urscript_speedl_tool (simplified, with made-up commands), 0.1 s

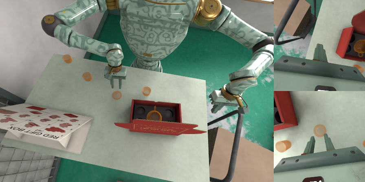R -93 687 358, -2 94 -34, -100 0 7, 32. L 397 614 196, -2 96 -26, -100 0 8, 0. Base. Camera 771, 3 90 43, 100 -4 0

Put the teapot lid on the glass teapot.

right: speedl(in_tool([0.005, 0.009, 0.056, 0.00, 0.00, 0.00]), a=5)
right: rq_move(182)
left: speedl(in_tool([0.000, 0.000, 0.000, 0.00, 0.00, 0.00]), a=5)
left: rq_move(254)
set_base([0.000, 0.000, 0.00])
